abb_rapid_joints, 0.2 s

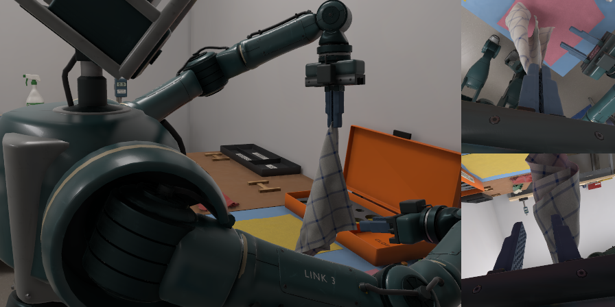R joints 66 8 -49 46 118 -82 -79, 562 51 192, -25 92 -31, -97 -26 1, 32. L joints 115 27 -85 67 111 -108 -105, 517 144 384, 1 -14 -99, 47 -88 12, 2. Torso joints 367. Base. Camera -29 -638 526, 37 90 -23, 93 -37 3
T_ROB_R: MoveAbsJ [66.4,8.4,-49.0,46.3,118.1,-81.7,-79.1], vmax, fine, tool0;
T_ROB_R: g_MoveTo 31.9;
T_ROB_L: MoveAbsJ [115.2,26.7,-84.7,67.3,110.8,-107.6,-105.4], vmax, fine, tool0;
T_ROB_L: g_MoveTo 1.9;
Set_torso [367.0];
Set_base [0.0,0.0,0.0];

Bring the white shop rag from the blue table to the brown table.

T_ROB_R: MoveAbsJ [66.8,6.1,-49.1,43.8,117.5,-81.5,-80.0], vmax, fine, tool0;
T_ROB_L: MoveAbsJ [115.2,26.7,-84.7,67.3,110.8,-107.6,-105.5], vmax, fine, tool0;
T_ROB_L: g_MoveTo 0.0;
Set_base [0.0,-0.2,0.0];
